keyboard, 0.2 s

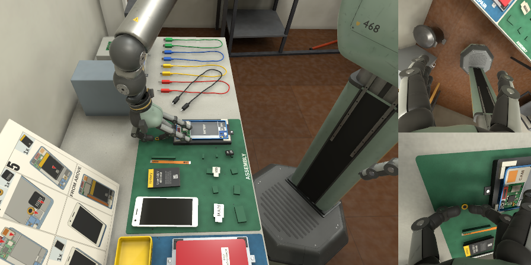R -110 622 495, 18 98 1, 98 -18 3, 13, tips 0 -16 128, 23 103 129, 0 15 131, -23 101 131. L 343 370 168, 0 100 0, -57 0 82, 126, tips 0 76 145, 23 -74 147, 0 -74 147, -23 -74 147. Base. Camera 625, 2 76 65, 100 -3 0

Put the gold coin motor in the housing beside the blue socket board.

R> x6 thumb 0 4 1 middle 0 -5 0 ring 0 -1 1
